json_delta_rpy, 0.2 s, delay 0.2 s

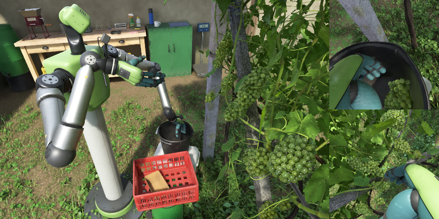R 504 -114 1343, 38 92 -12, 81 -39 -44, 96, tips 15 -12 123, 21 106 124, 4 106 125, -13 107 122, -28 104 102. L 470 364 606, 15 -30 -94, -37 -90 23, 76, tips 15 -1 124, 21 -92 125, 4 -92 125, -12 -93 122, -28 -97 106. Camera 823 -783 1635, -32 77 -55, 93 35 -5

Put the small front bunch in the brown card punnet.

{"left": {"position": {"x": -7.8, "y": -2.9, "z": 42.9}}}
